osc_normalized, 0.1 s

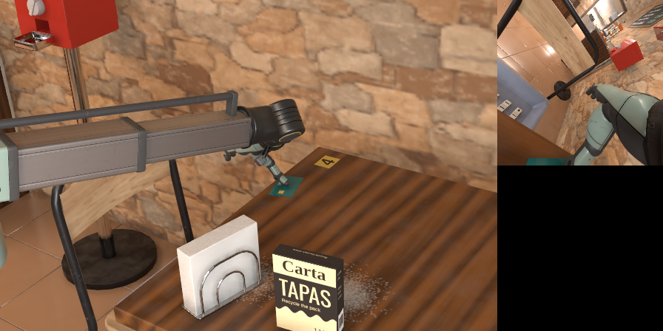R 202 818 2, -6 33 -94, -99 10 9, 96, tips 15 -37 106, 21 130 107, 4 130 109, -13 131 105. Camera 1129 -409 867, -54 69 -48, 81 58 -7

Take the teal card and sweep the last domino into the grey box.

[-0.025, -0.021, 0.000, 0.001, 0.000, 0.029, -1.00, 0.000, 0.000, 0.000, 0.000, 0.000, 0.000, 0.000, 0.000, 0.000, 0.000, 0.000, 0.000]
